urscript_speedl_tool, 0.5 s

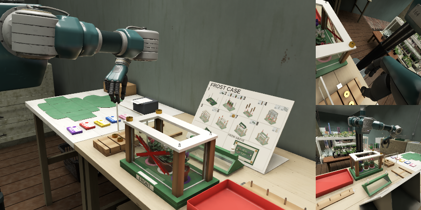R -154 327 1105, 1 100 1, -37 1 -93, 33, tips 14 23 124, 23 71 125, 6 71 125, -10 40 66, -22 39 60. Base. Camera 565, 0 30 95, 100 -1 0

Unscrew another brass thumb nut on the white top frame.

speedl(in_tool([0.113, 0.105, -0.004, 0.01, 0.01, 1.92]), a=5)
rq_move(162)
set_thumb([0.002, -0.002, 0.000])
set_index([0.000, 0.000, 0.000])
set_middle([0.000, 0.003, 0.000])
set_ring([0.000, 0.000, 0.000])
set_little([0.000, 0.000, 0.000])
set_base([0.000, 0.000, 0.000])
